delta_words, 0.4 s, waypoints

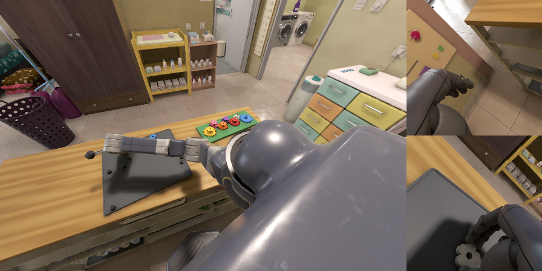R -392 598 404, 0 100 0, -48 0 88, 29, tips 14 21 125, 24 64 125, 6 64 125, -10 40 64, -21 40 58. L -494 545 -197, 0 100 0, 98 0 -18, 96, tips 15 12 123, 21 -106 124, 4 -106 125, -13 -107 122, -28 -104 102. Base. Head -50 48. Camera 1420, 0 74 67, 100 0 0

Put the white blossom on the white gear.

R up 2 away 2 cw 1 close 15t502519495i499493498m500493497r500500496l501501497 L away 1 cw 1 B500500500
